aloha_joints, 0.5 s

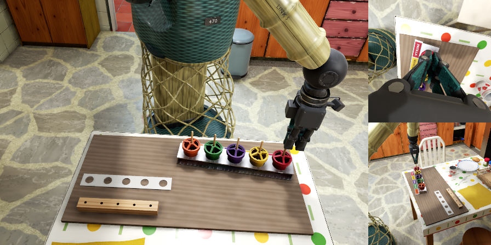R joints 128 9 39 104 -51 -47 1, 700 26 833, 0 0 -100, 87 -50 0, 4. Torso joints 531. Camera 1096 -445 1401, -68 26 -68, 35 94 2
[2.237, 0.152, 0.673, 1.808, -0.886, -0.817, 0.009, 0.03, 0.531]

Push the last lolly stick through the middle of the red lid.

[2.215, 0.151, 0.671, 1.807, -0.911, -0.804, 0.025, 0.00, 0.530]
